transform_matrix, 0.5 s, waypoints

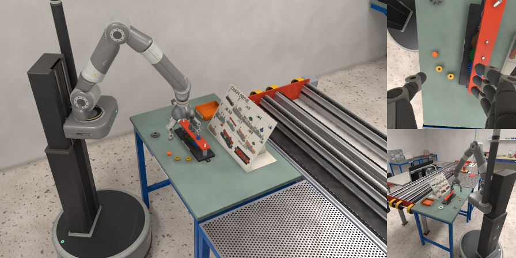R 513 61 146, 0 0 -100, 82 57 0, 107, tips 0 -71 177, 30 60 178, 0 60 178, -30 60 178. Base. Camera 704 -1501 1352, -7 80 -60, 100 9 0
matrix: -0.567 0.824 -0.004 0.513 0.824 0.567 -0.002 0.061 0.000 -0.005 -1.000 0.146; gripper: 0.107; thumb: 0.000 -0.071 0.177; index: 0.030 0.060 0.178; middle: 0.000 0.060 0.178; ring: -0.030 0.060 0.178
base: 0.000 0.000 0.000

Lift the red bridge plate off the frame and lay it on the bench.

matrix: 0.464 0.886 -0.006 0.527 0.886 -0.464 0.004 0.089 0.000 -0.007 -1.000 0.156; gripper: 0.074; thumb: 0.000 -0.052 0.176; index: 0.030 0.040 0.178; middle: 0.000 0.045 0.178; ring: -0.030 0.045 0.178
